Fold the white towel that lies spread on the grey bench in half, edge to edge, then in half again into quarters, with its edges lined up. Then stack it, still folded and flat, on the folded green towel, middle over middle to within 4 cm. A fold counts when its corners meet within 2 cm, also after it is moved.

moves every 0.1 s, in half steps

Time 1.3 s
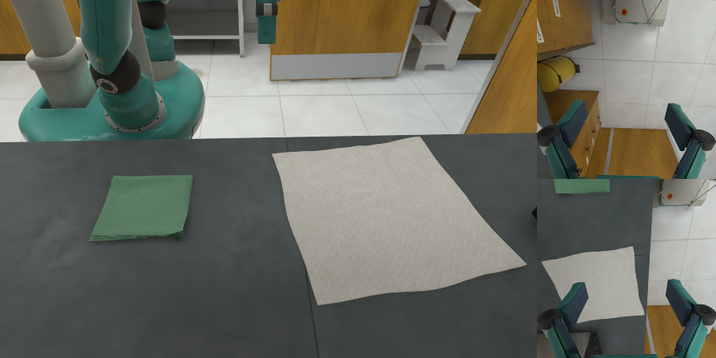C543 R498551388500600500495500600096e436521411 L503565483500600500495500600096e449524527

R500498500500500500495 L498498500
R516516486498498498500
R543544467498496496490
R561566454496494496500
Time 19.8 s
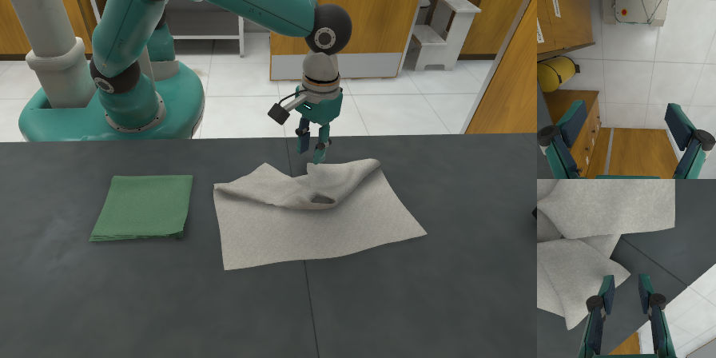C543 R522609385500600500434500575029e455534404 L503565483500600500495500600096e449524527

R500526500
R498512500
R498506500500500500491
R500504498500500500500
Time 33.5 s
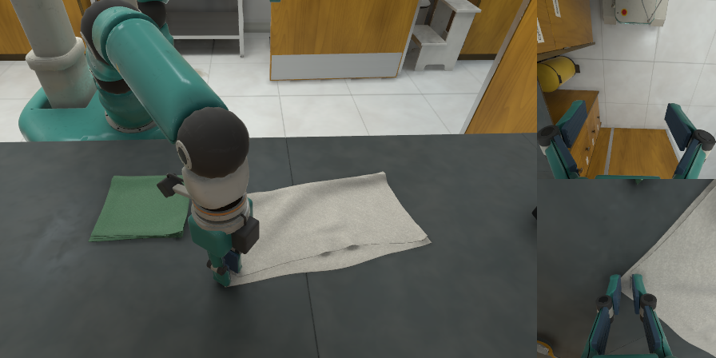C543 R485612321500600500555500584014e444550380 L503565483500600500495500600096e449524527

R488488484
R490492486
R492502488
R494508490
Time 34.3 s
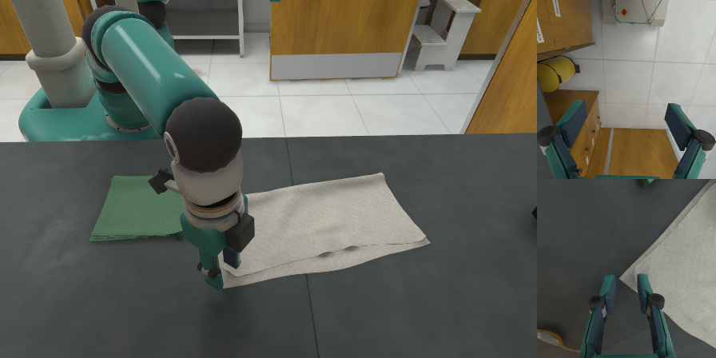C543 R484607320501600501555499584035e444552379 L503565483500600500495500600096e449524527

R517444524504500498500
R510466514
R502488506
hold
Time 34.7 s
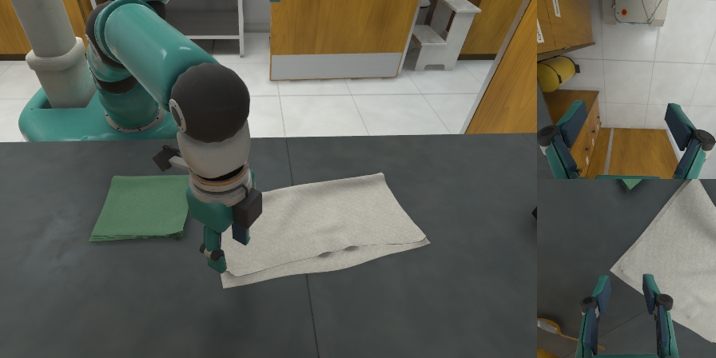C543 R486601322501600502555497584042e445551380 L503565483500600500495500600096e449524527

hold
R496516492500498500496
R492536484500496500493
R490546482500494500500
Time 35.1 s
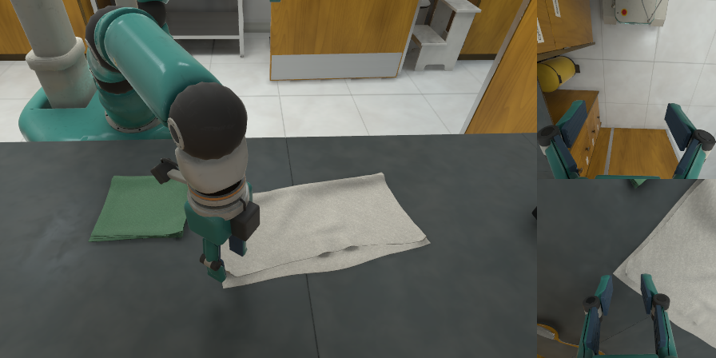C543 R485606320501600503553497585035e445552379 L503565483500600500495500600096e449524527

R492542484500494500500
R494530490
R498520496
R500514500
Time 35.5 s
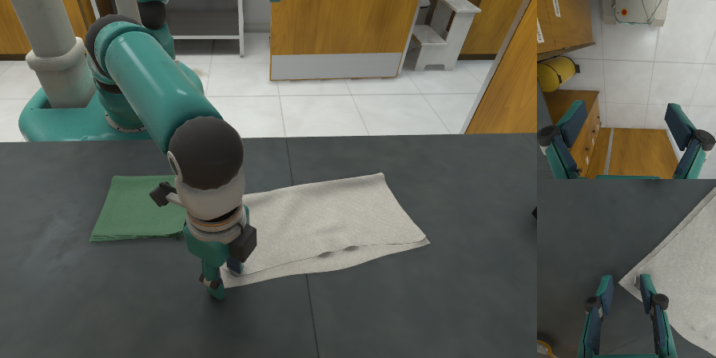C543 R484613319501600503551497586035e445554377 L503565483500600500495500600096e449524527

R500508500500500500488
R500502500
R502502502500500500476
R504502506
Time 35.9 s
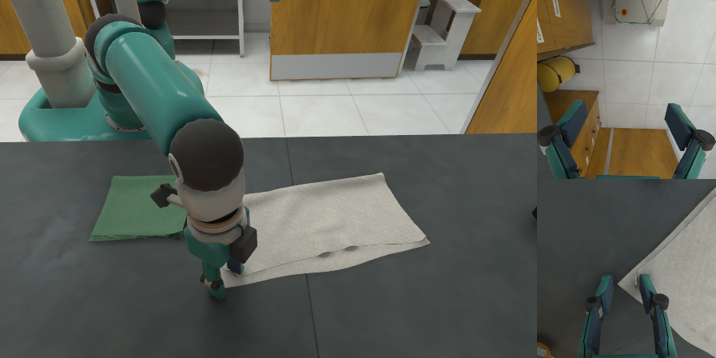C543 R485613319501600503551497586035e445554377 L503565483500600500495500600096e449524527

R506502510500500500464
R506502512
R506502512
R506504510
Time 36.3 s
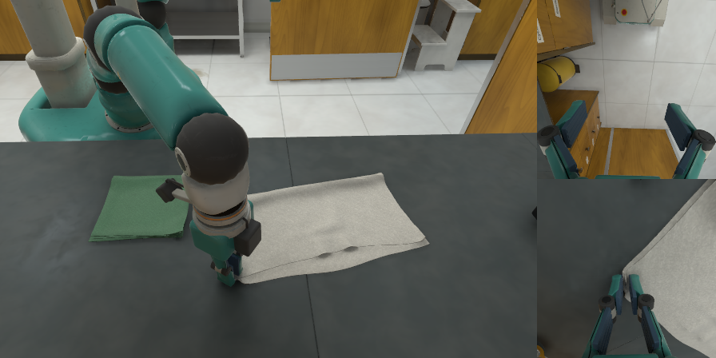C543 R486613321502600503551497586003e444552379 L503565483500600500495500600096e449524527

R504504506
R502504504
R502500504
R508486504
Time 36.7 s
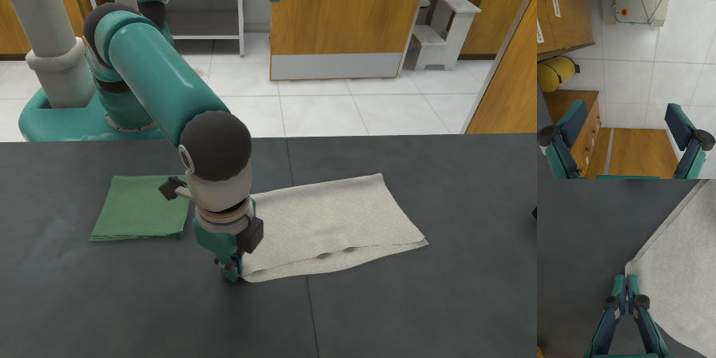C543 R487613322501600503551497586002e444551379 L503565483500600500495500600096e449524527

R514468504
R516456504
R514458504
R508472502
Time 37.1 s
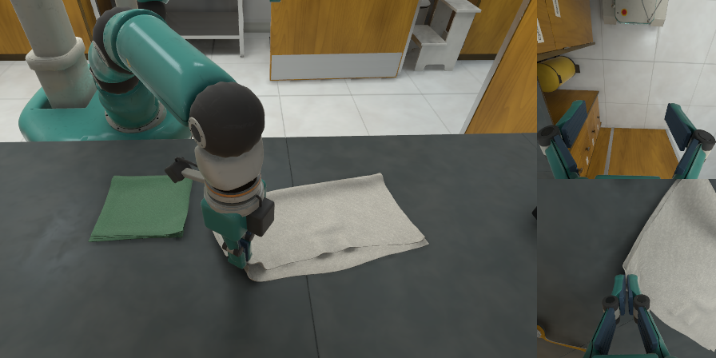C543 R490605323501600503551497586002e447553380 L503565483500600500495500600096e449524527

hold
hold
hold
hold
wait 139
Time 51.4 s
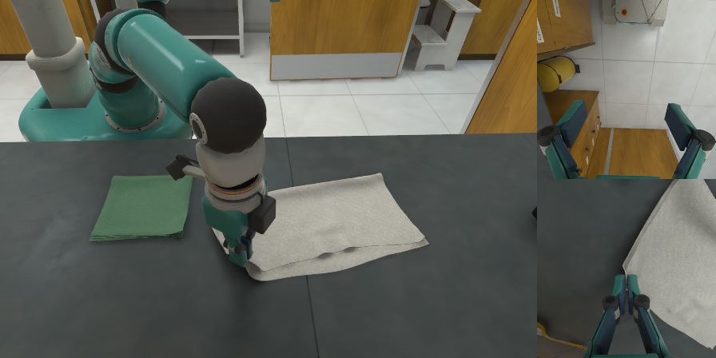C543 R490605323501600503551497586002e448553380 L503565483500600500495500600096e449524527

hold
hold
hold
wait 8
R511466528498506500500
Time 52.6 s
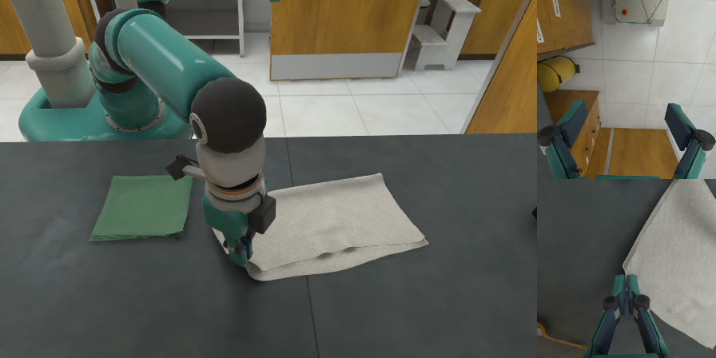C543 R490605323501600503551497586002e448553380 L503565483500600500495500600096e449524527

R526436557496512502500
R536422567494518500500
R542432559496526498500
R547448543496532496500
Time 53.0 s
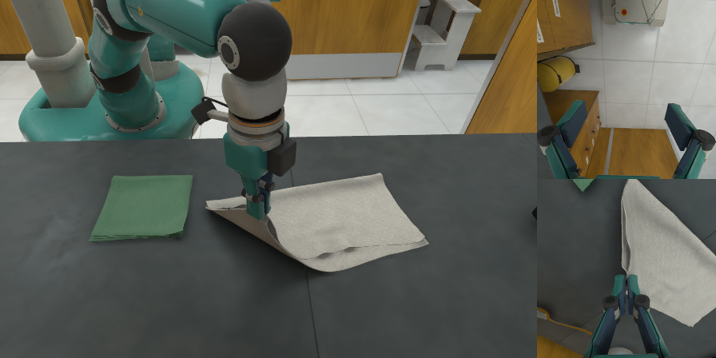C543 R498591336502600499563500578002e448543388 L503565483500600500495500600096e449524527

R547462531496534494500
R545472523496536492500
R543476519496536492500
R544480515496534490500
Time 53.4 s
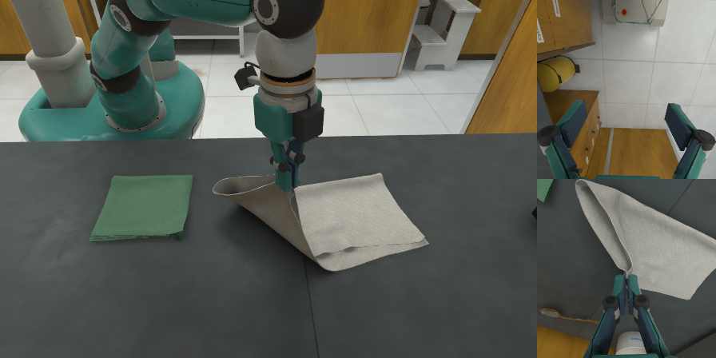C543 R508584341506600495581498559002e453543392 L503565483500600500495500600096e449524527

R544484511494534488500
R544488509494534488500
R546490507496534486500
R546492505496534486500
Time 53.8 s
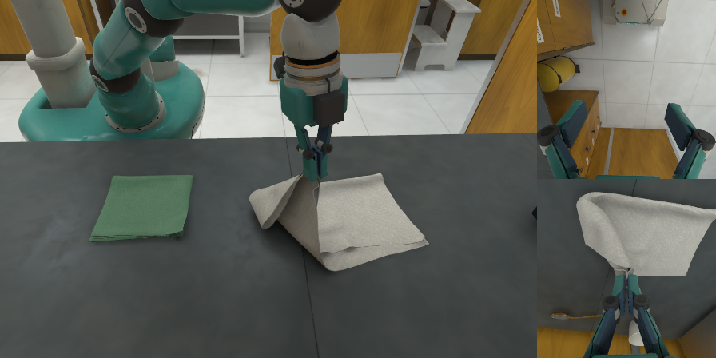C543 R518582344513599489593492537002e457544394 L503565483500600500495500600096e449524527

R544496503496532484500
R546498501498532482500
R546500499498532482500
R546504497498532482500
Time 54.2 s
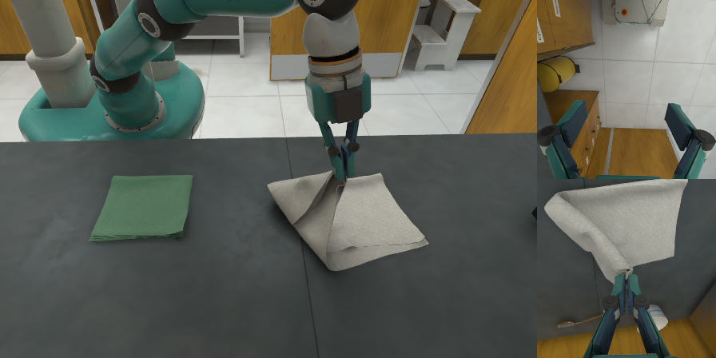C543 R528582344521596483597481513002e460546395 L503565483500600500495500600096e449524527

R546506499499532480500
R546508497501530480500
R546510495501530480500
R550518495501530478500
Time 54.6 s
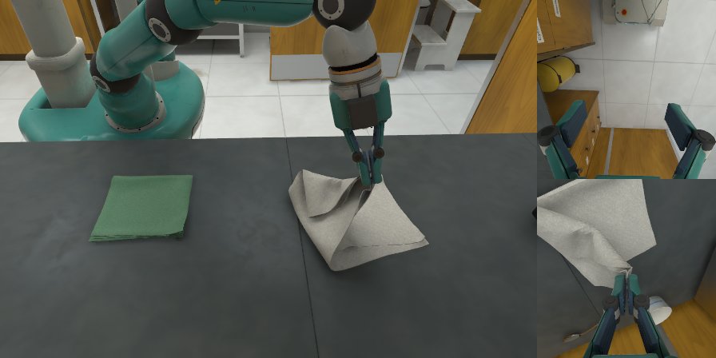C543 R538585343530593477594468491002e463548396 L503565483500600500495500600096e449524527

R552524495503530478500
R554532493505528478500
R556542492505528478500
R554558491507528478500
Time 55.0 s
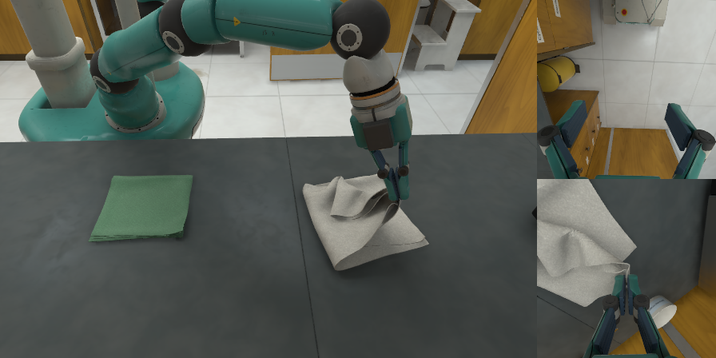C543 R550592342538588472584454470002e468553396 L503565483500600500495500600096e449524527

R550562493507526480500
R530540495504518486500
R510512496
hold
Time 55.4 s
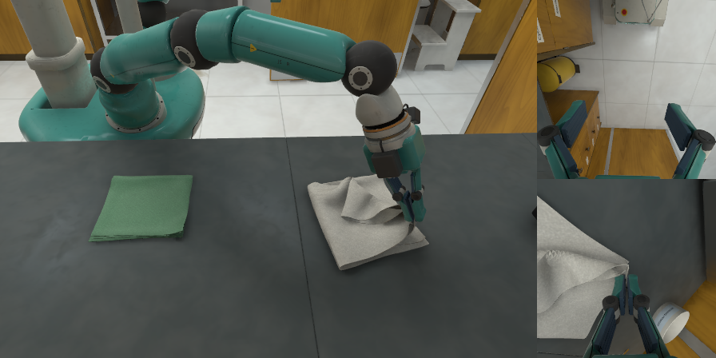C543 R557602341543585470574447458002e470558396 L503565483500600500495500600096e449524527

R496496500
hold
hold
hold
hold
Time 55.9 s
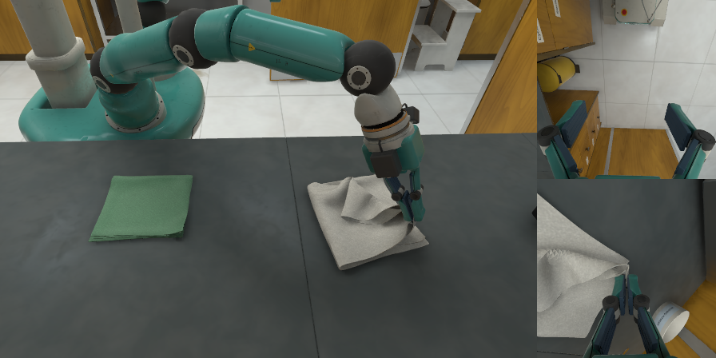C543 R557601341543585470574447458002e470558396 L503565483500600500495500600096e449524527

R506514500
R510532500
R512542500
R512536500500500500512
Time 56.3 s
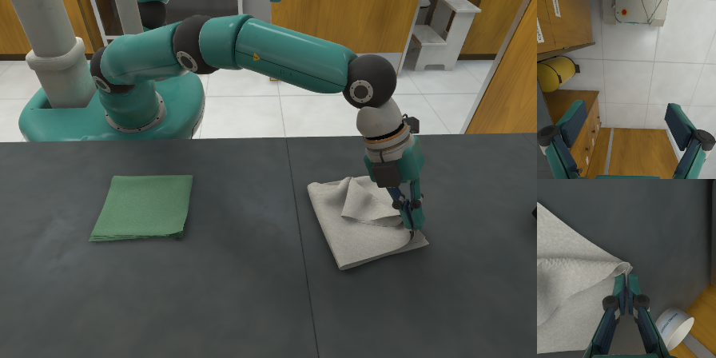C543 R558607341543585470574448458002e472561396 L503565483500600500495500600096e449524527

R508518500
R506500498498500498500
R514494492494500492500
R524494487492500486500
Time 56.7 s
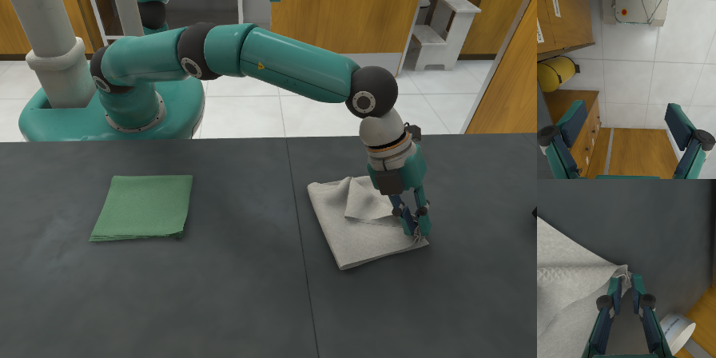C543 R561610340545583468573445459014e473563396 L503565483500600500495500600096e449524527

R524490485492500486500
R518484486492500488500
R516488488492500490500
R518500488492500490500
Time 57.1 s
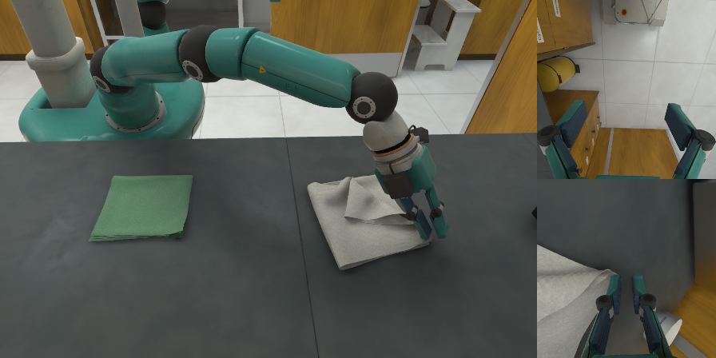C543 R566608338552577464567436462014e473564395 L503565483500600500495500600096e449524527

R520510489492500490500
R514504490494498492509
R496464496494496498500
R476424503494492506516
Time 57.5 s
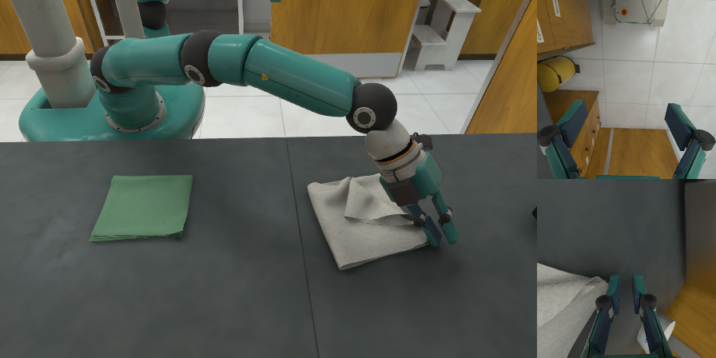C543 R568607336556573461565432466017e473564395 L504565483500600500495500600096e449524527

R458422511494484516500
R448448513495480524507
R446472511497478528500
R444482512499478530504
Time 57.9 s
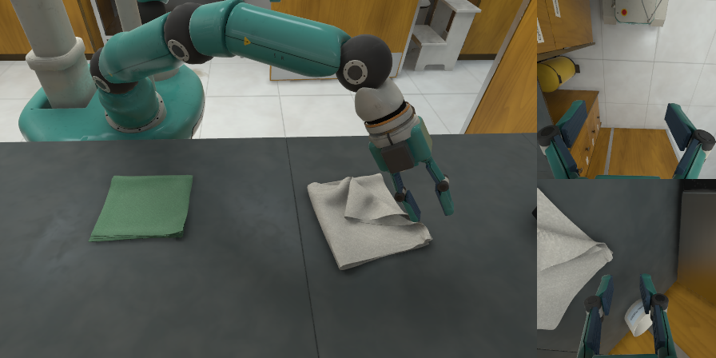C543 R558595338550579465578441479035e468555396 L503565483500600500495500600096e449524527

R444486512501476530500
R444488510501476528504
R446492511501476528500
R446494511501476528504
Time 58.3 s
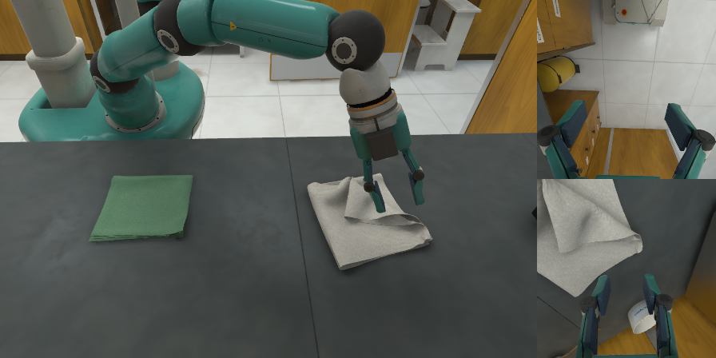C543 R547593340538589473591459494042e465552395 L503565483500600500495500600096e449524527

R446498511503476526500
R446500511505476526500
R448502511507474526500
R448506511509474524500
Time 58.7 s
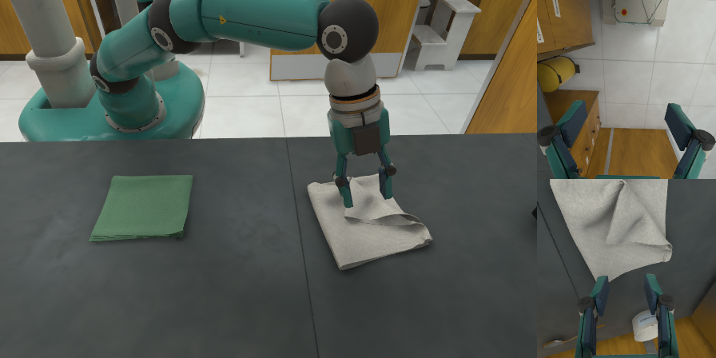C543 R535593343524595482597478511046e464551394 L503565483500600500495500600096e449524527

R448514511509476524500
R452516509509476522503
R470510507508484514500
hold
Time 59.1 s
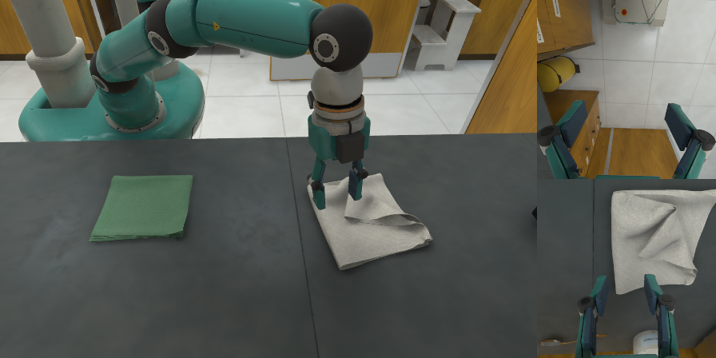C543 R526596345512599491596491526047e463552392 L503565483500600500495500600096e449524527

hold
hold
hold
hold
R498524498502500500495
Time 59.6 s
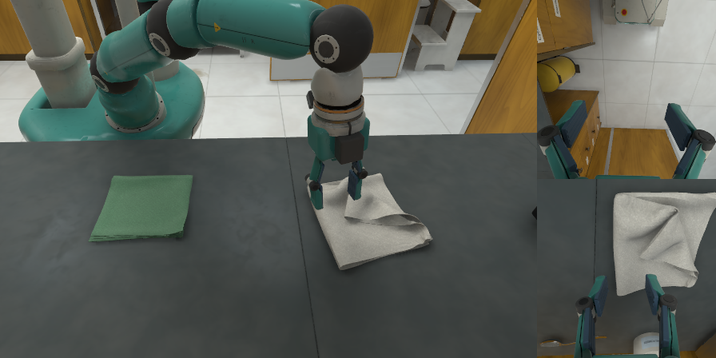C543 R526597345512599492596491526049e463552392 L503565483500600500495500600096e449524527

R496550498504500500490
R494562498506500500500
R494556498506500500500
R496540498504500500500
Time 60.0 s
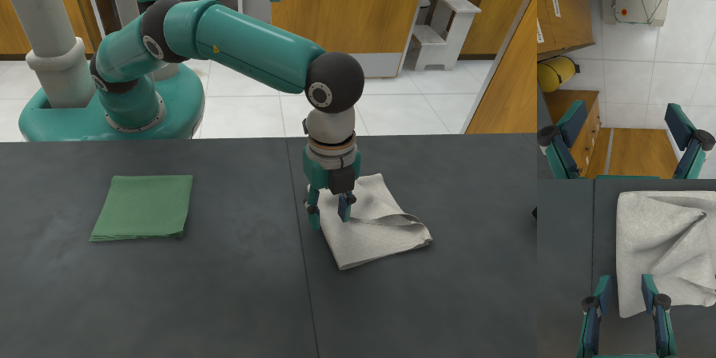C543 R525610344511599496596491525039e461553390 L503565483500600500495500600096e449524527

R498524500
R500512500
R500506500500500500490
hold
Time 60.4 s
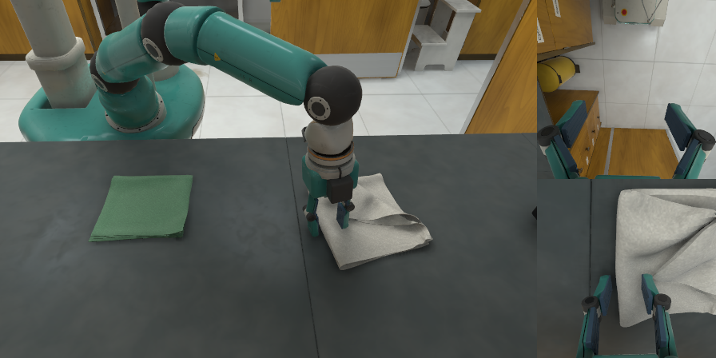C543 R525613344511599496596490525038e461554390 L503565483500600500495500600096e449524527

R502500502500500500480
R508500502
R510500502500500500490
R510500502500500500490
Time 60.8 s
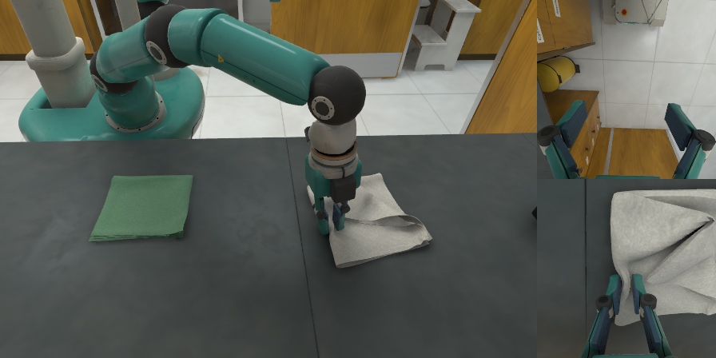C543 R527613344511599496596490525010e463555390 L503565483500600500495500600096e449524527

R510500502500500500493
R510500502500500500495
R510502504
R510502502
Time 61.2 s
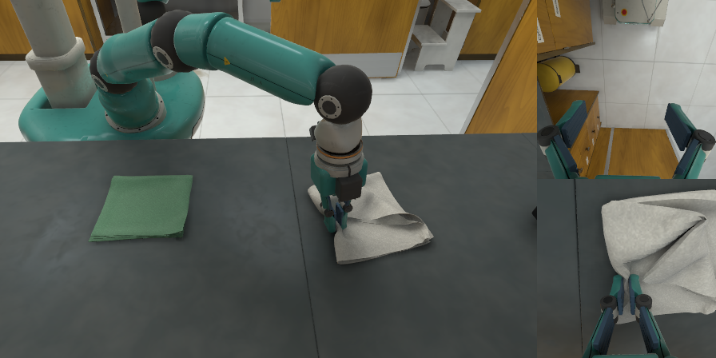C543 R529613345511599496596490525006e464557390 L503565483500600500495500600096e449524527

R508502502
hold
R500498500500500502500
R492478498496500504500
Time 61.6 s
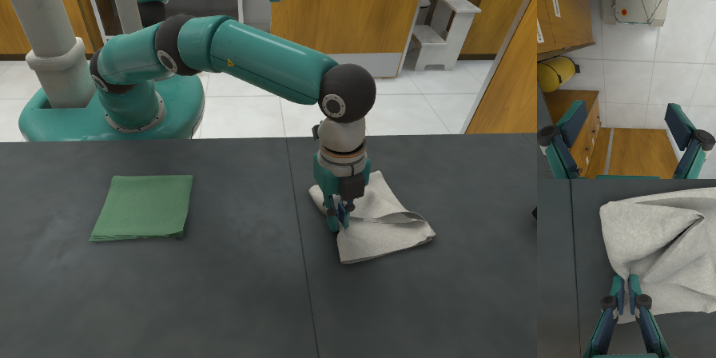C543 R529613345510599496596491526005e466558390 L503565483500600500495500600096e449524527

R484452498492502506500
R474434499494502506500
R470432503496502506500
R466434505498504506500
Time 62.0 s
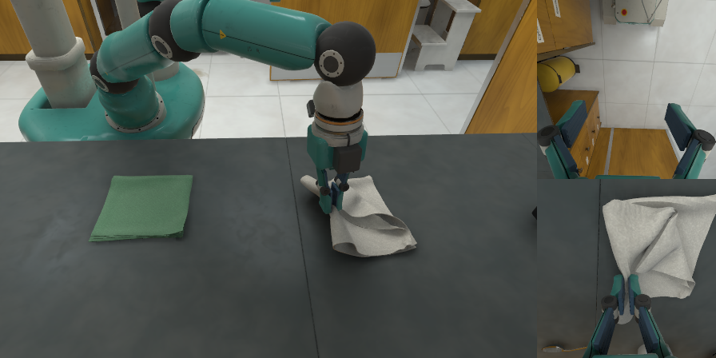C543 R524600345506599491597496524004e464553392 L503565483500600500495500600096e449524527

R462430507500504504490
R454426509502506502500
R446424513504506502500
R436426514504506504500
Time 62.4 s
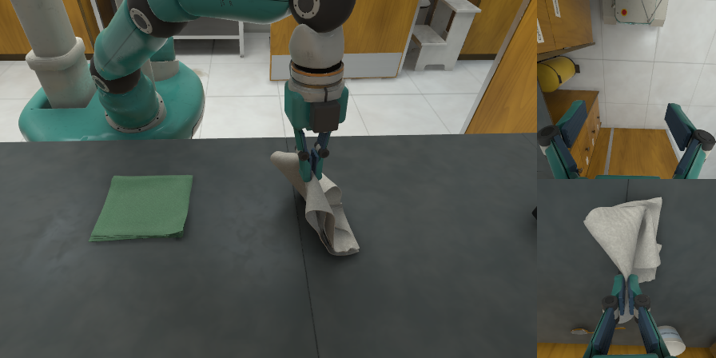C543 R514584348504600493598498520003e457544394 L503565483500600500495500600096e449524527

R428430514502508504500
R420436512502508504500
R414440512502508502500
R408450514502508502500
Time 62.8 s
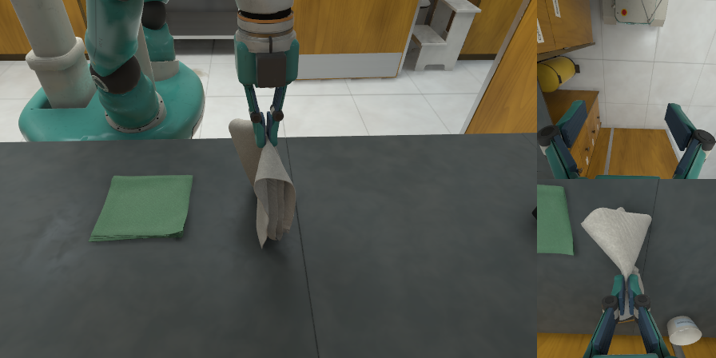C543 R496571350502600493599499514003e444532398 L503565483500600500495500600096e449524527

R404458515502508502500
R400470515500508502500
R398480515500508502500
R398490515502508500500
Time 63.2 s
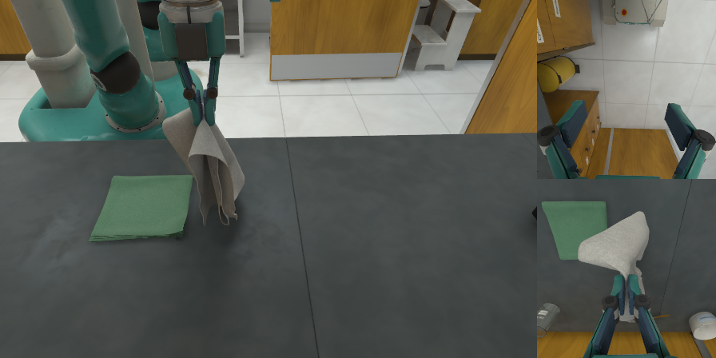C543 R474566354501600493600500509003e425521405 L503565483500600500495500600096e449524527

R404494513502508500500
R440496508
R480498503
hold
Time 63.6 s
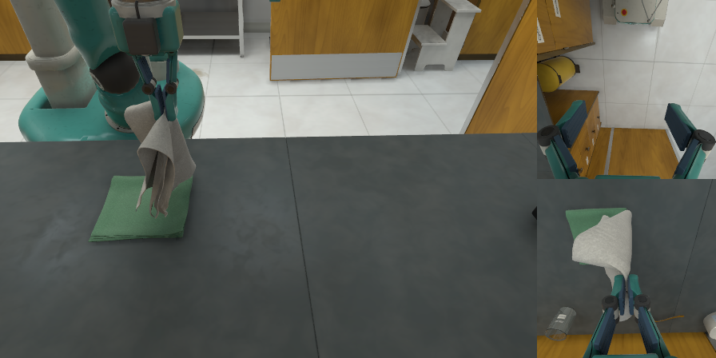C543 R464566355500600494600500506003e415517411 L503565483500600500495500600096e449524527

hold
hold
hold
hold
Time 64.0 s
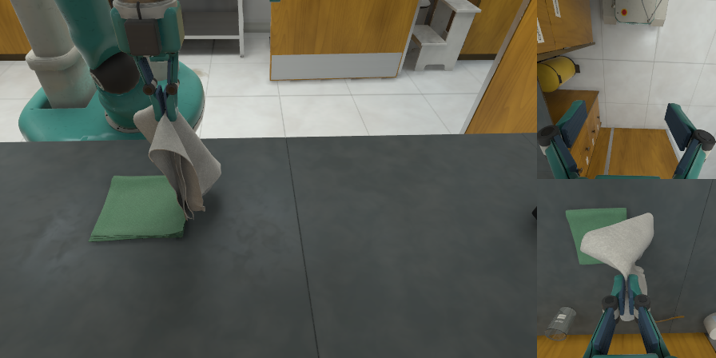C543 R464566355500600494600500506003e416517411 L503565483500600500495500600096e449524527

hold
hold
hold
hold
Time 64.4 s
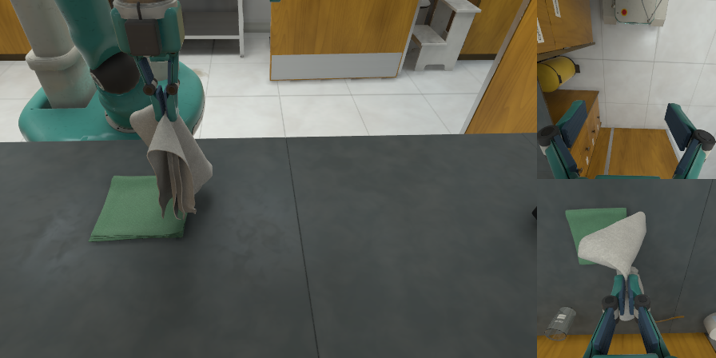C543 R464566355500600494600500506003e416517411 L503565483500600500495500600096e449524527

hold
hold
hold
hold
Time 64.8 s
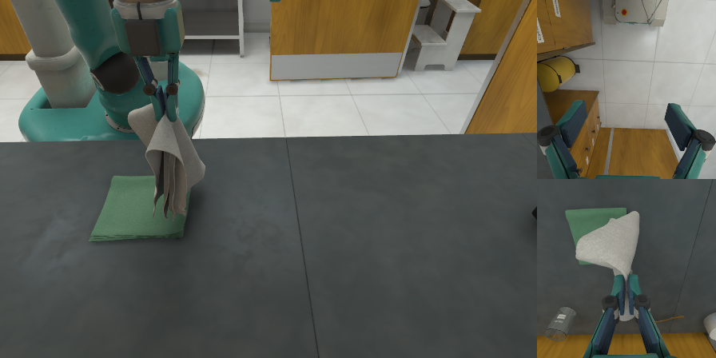C543 R464566355500600494600500506003e416517411 L503565483500600500495500600096e449524527

hold
hold
hold
hold
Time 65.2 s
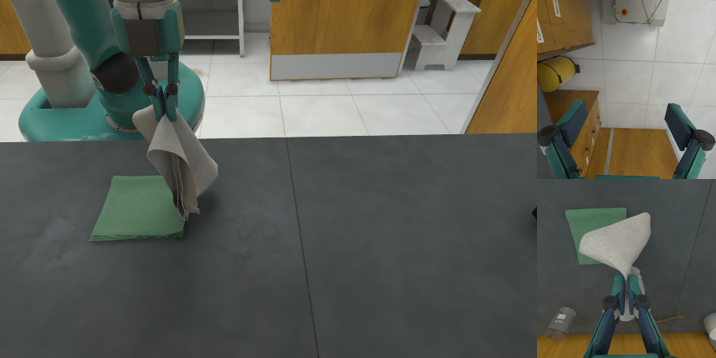C543 R464566355500600494600500506003e416517411 L503565483500600500495500600096e449524527

hold
hold
hold
hold
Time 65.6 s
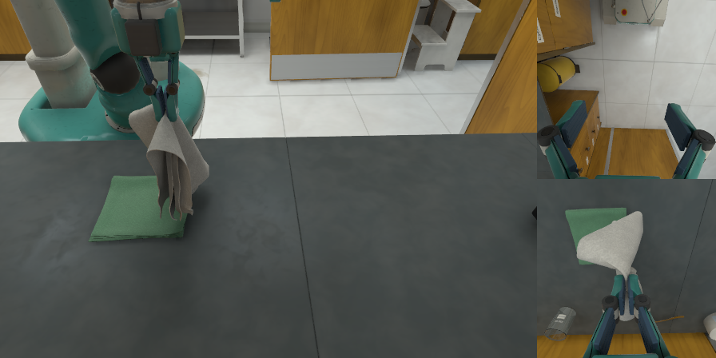C543 R464566355500600494600500506003e416517411 L503565483500600500495500600096e449524527

hold
hold
hold
hold
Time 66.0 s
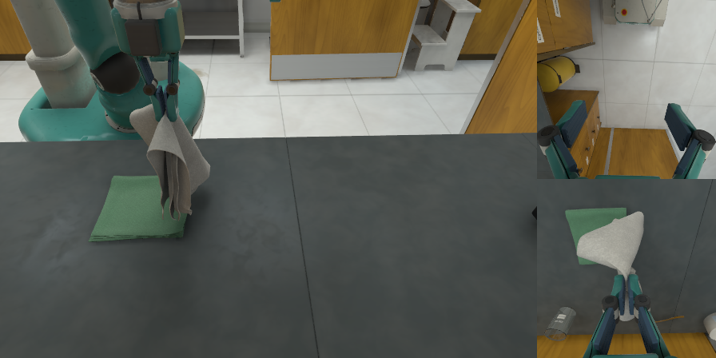C543 R464566355500600494600500506003e416517411 L503565483500600500495500600096e449524527

hold
hold
hold
hold
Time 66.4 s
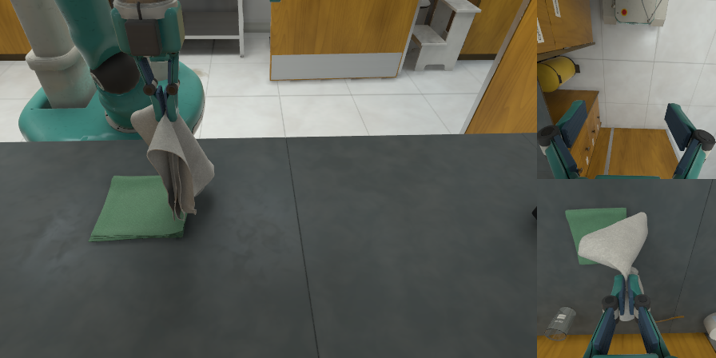C543 R464566355500600494600500506003e416517411 L503565483500600500495500600096e449524527

hold
hold
hold
hold
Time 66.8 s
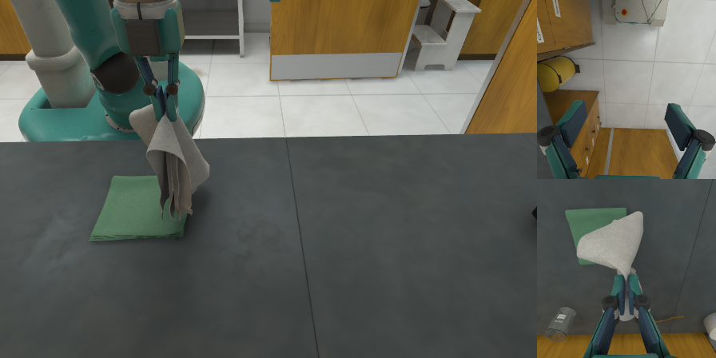C543 R464566355500600494600500506003e416517411 L503565483500600500495500600096e449524527

hold
hold
hold
hold
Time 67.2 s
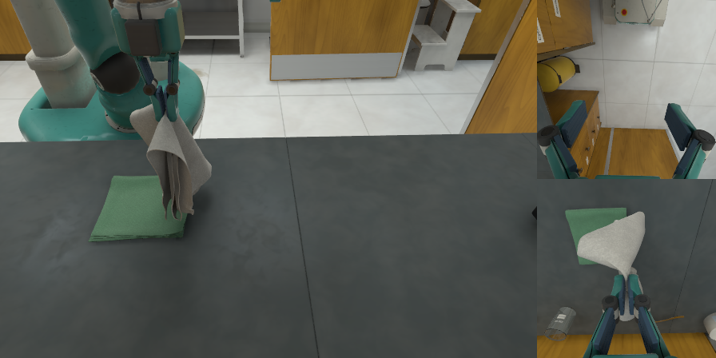C543 R464566355500600494600500506003e416517411 L503565483500600500495500600096e449524527

hold
hold
hold
hold
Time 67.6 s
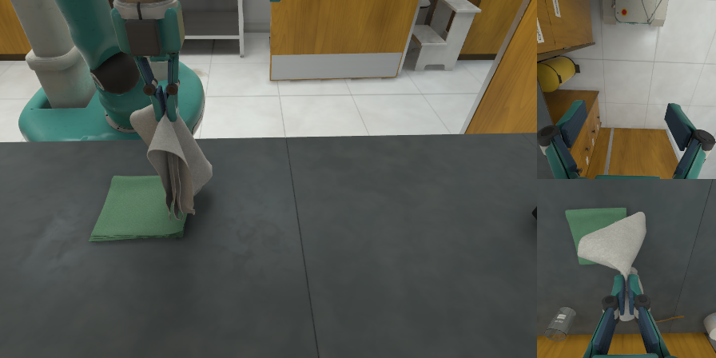C543 R464566355500600494600500506003e416517411 L503565483500600500495500600096e449524527

hold
hold
hold
hold
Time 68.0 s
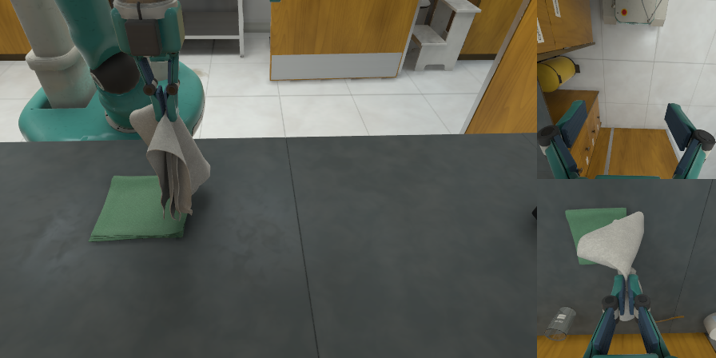C543 R464566355500600494600500506003e416517411 L503565483500600500495500600096e449524527

hold
hold
hold
hold
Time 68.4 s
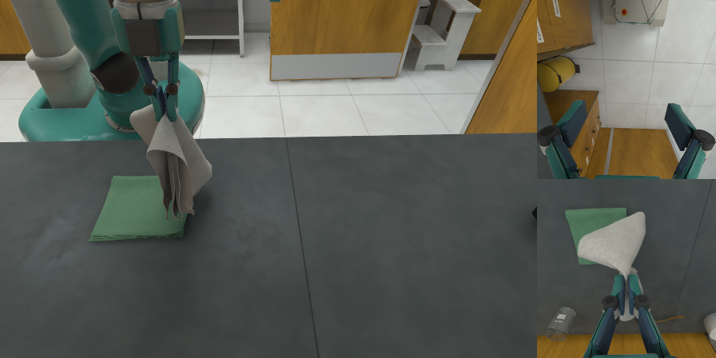C543 R464566355500600494600500506003e416517411 L503565483500600500495500600096e449524527

hold
hold
hold
hold
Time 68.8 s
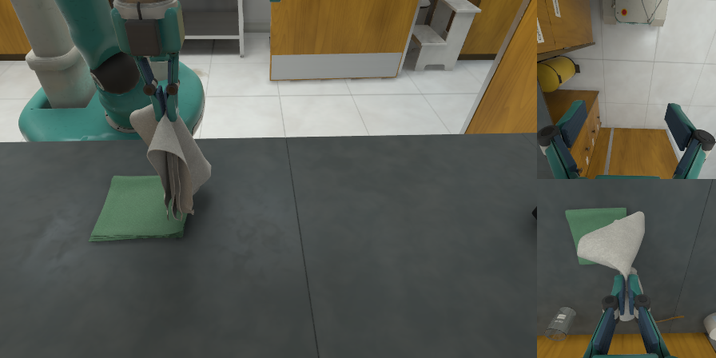C543 R464566355500600494600500506003e416517411 L503565483500600500495500600096e449524527

hold
hold
hold
hold
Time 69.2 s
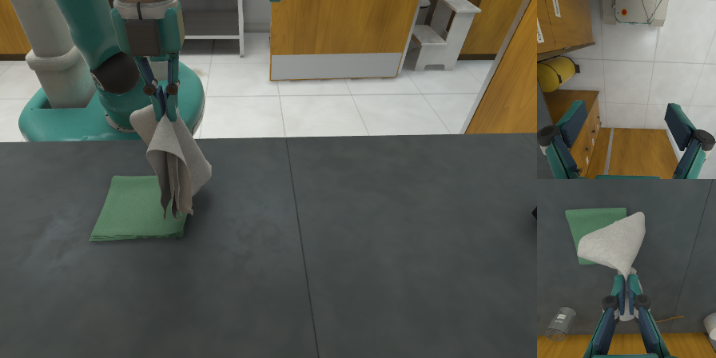C543 R464566355500600494600500506003e416517411 L503565483500600500495500600096e449524527

hold
hold
hold
hold
